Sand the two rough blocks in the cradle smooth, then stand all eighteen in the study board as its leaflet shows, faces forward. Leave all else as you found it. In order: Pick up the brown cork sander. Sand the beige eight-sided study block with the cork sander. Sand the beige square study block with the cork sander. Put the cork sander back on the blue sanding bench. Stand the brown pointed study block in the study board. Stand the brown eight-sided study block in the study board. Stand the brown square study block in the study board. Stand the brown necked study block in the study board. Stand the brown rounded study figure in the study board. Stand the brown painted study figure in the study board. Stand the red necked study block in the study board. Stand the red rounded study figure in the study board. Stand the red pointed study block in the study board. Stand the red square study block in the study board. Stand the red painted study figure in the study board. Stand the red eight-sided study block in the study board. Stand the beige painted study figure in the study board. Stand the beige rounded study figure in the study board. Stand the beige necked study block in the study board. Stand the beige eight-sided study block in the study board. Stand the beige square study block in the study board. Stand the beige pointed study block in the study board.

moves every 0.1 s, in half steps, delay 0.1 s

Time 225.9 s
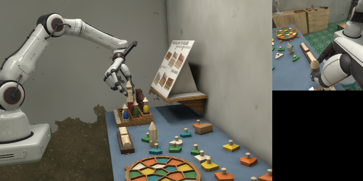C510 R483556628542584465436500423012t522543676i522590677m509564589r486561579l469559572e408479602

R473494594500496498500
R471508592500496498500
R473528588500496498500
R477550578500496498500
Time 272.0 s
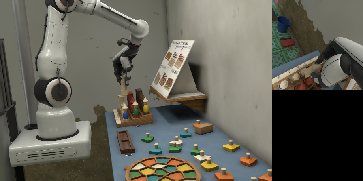C510 R477554659501600499430501571013t521542676i522589678m509564589r485561579l469559572e434458573

R481570564506478502500
R488586538506486500500
R494584512504496500500
R498566500
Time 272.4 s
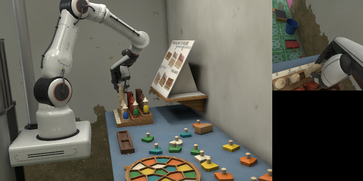C510 R474570671500600500420500560013t521542676i522589678m509564589r485561579l469559572e441463584

R500542498
R498520498
R498506496
hold
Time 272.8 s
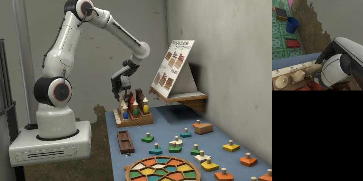C510 R473578671500600501421499561013t521542676i522589678m509564589r485561579l469559572e443464586

R500498498
hold
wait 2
R500496496
hold
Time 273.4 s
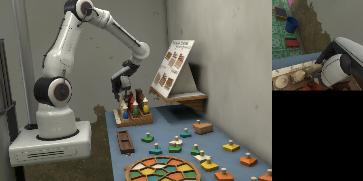C510 R473578671500600501421499561013t521542676i522589678m509564589r485561579l469559572e443464586

hold
hold
R498504498
R498508498502500498500
R498510496
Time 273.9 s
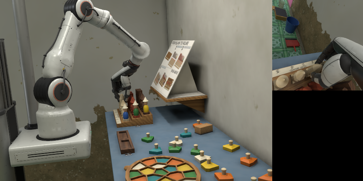C510 R473579671500600501421499561013t521542676i522589678m509564589r485561579l469559572e443464586

R498508496
R498510498
R498510498
R500512498
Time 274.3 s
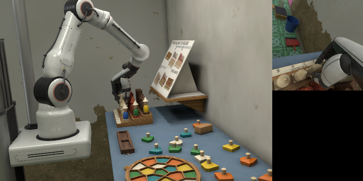C510 R473582671500600502421499561013t521542676i522589678m509564589r485561579l469559572e443465586

R500512498
R500508498
R500504498
R500502498
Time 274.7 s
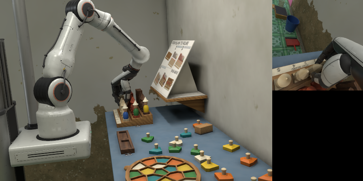C510 R473584671500600502421499561013t521542676i522589678m509564589r485561579l469559572e444465587

hold
R498498498
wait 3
Rt501510498i501490498
Rt501500500i500499500l500500501
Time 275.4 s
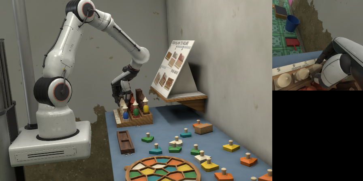C510 R473584671501600502421499561013t521542676i522589678m509564589r485561579l469559572e444465587

Rt500499500i500501500l500500501
Rt500498500i500501500l501500500
Rt500498500i500502500l501500500
Rt500498500i500502500
Rt500495500i500507500m500499506r501497504l501498503
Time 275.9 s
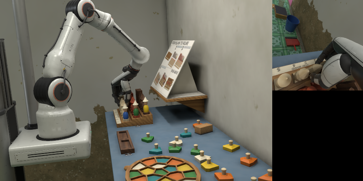C510 R473584671501600502421499561018t521539676i522592678m509564589r485561579l469559572e444465587

Rr500498504l501497505
Rt500497500m500498511r500497509l501497507
Rm499500506r500500506l501499504
R500486498m499501506r500499504
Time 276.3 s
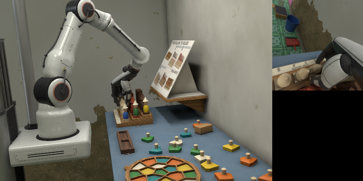C510 R473584670500600502421499561024t521535676i522598678m509562600r486558588l469556579e444465587

R498462496m500500503r500500503l501500502
R496436492m500500503r500500503l500500502
R494416484m500500503r500500503l500500502
R490406472m500500503r500500503l500500502
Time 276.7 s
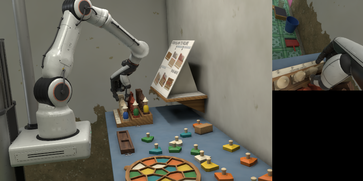C510 R473569668501600503421499561024t521535676i522598678m509562603r486558591l469556581e439462582

R484408458l501500502
R475416444m500500502r500499502l501500503
R471428432
R469440422
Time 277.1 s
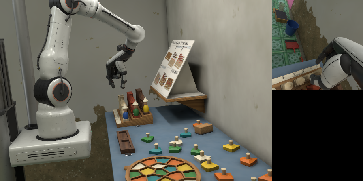C510 R468552656501600503421499561024t521535676i522598678m509562605r486557594l470556584e428456569

R465452416496500502500
R463464410
R461474408
R461482406
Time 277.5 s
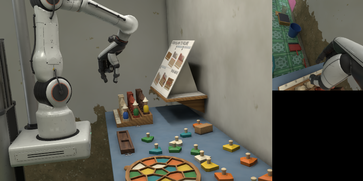C510 R460544637501600503421499561024t521535676i522598678m509562605r486557594l470556584e414454554

R463488408
R467494420
R475498440
R486500462
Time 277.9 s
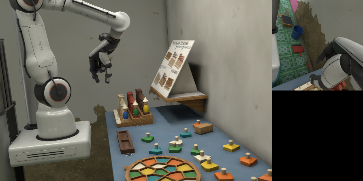C510 R454543622501600503421499561024t521535676i522598678m509562605r486557594l470556584e401455545

hold
hold
hold
R500500498
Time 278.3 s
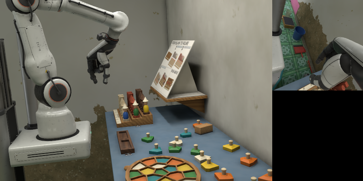C510 R453543621501600502421500561024t521535676i522598678m509562605r486557594l470556584e400455544

R500500496498500500500
hold
hold
hold
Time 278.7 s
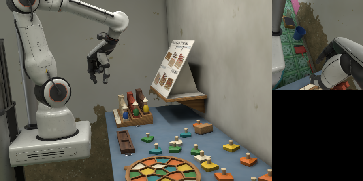C510 R453543620501600501421500561024t521535676i522598678m509562605r486557594l470556584e400455545

hold
hold
hold
hold
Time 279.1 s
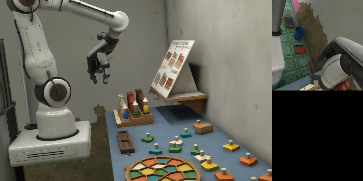C510 R453543620501600501421500561024t521535676i522598678m509562605r486557594l470556584e400455545

hold
hold
hold
hold
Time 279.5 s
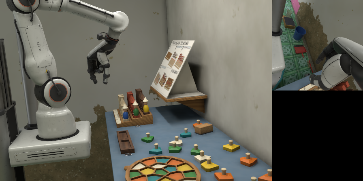C510 R453543620501600501421500561024t521535676i522598678m509562605r486557594l470556584e400455545

done
